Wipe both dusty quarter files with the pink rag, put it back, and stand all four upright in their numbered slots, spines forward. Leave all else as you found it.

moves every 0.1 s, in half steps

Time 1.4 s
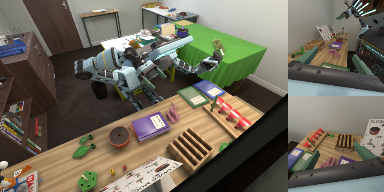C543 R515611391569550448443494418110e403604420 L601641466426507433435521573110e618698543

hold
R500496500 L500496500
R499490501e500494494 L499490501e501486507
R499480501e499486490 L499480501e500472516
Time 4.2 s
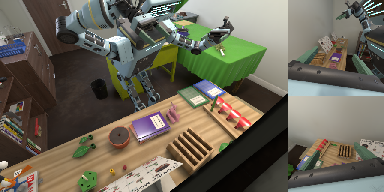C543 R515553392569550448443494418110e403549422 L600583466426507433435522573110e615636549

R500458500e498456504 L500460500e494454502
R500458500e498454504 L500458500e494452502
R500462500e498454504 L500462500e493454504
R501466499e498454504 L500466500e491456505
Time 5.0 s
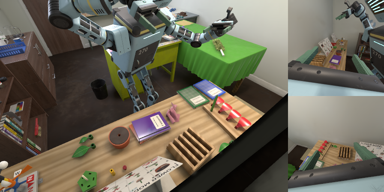C543 R515542391569551448443494418110e402532423 L601572466426507433435521573110e611619551

L501498499
R499496501
hold
L499498501
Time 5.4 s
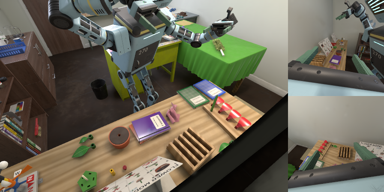C543 R515542391569551448443494418110e403532422 L601572466426507433435521573110e612619551

L497502497497496500500
L493512493489488502500
L485526484479480503491
L475548472472472501500
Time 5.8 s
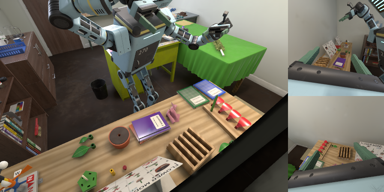C543 R515542391569551448443494418110e403532422 L599576463434498425427528563101e609626554

L466564461469466501492
L460574458470468500500
L459576459476472497494
L459578456480474496500
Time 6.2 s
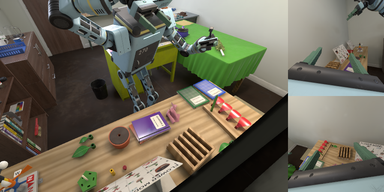C543 R515542391569551448443494418110e402532422 L590593454453483414416539538088e594645558

L457578455485478495494
L456580456492480494500
L456582456496482493494
L456582456499486493500
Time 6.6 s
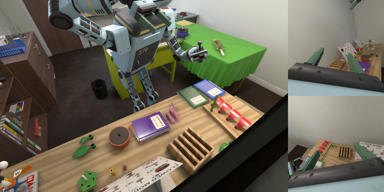C543 R515542391569551448443494418110e402532422 L581610445465479409414545523076e579657558

L457584455503486495495
L457584455507488493500
L456584453510490494494
L455584455516490494500
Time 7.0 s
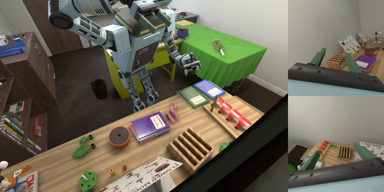C543 R515542391569551448443494418110e402532423 L571628435472486405414547518065e568662556

L455586455520492496494e464512481
L455586455524494497500e461512474
L456588453531494499495
L456590453537494499500
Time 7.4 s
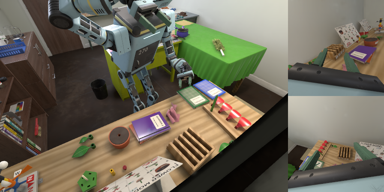C543 R515542391569551448443494418110e402532423 L561647425477505403414545523054e560665551

L457588455541496501500
L456588456548496503500
L459584459553496506500
L463574464556496509500
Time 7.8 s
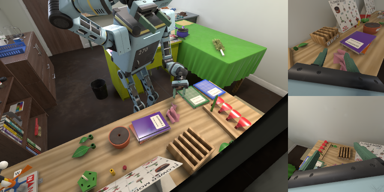C543 R515542391569551448443494418110e402532423 L552666416478539410412531535054e549666539

L468564467559496512500
L473552473559496515500
L478536482554498513500e506466422
L486520491545498511500e515468439
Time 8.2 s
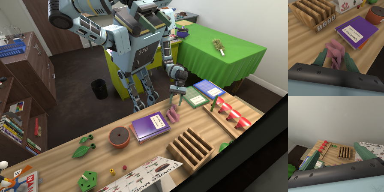C543 R515542391569551448443494418110e402532423 L547677411474569432409507541054e546660521

L495508497531498508500
hold
L500500500504500502500
hold
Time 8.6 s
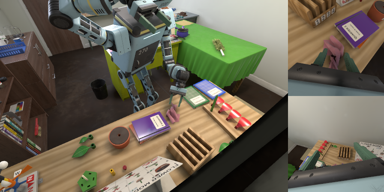C543 R515542391569550448443494418110e402532423 L546677410473575439409500541054e547657516

hold
L499510493
L497522484
L493538474e502492490
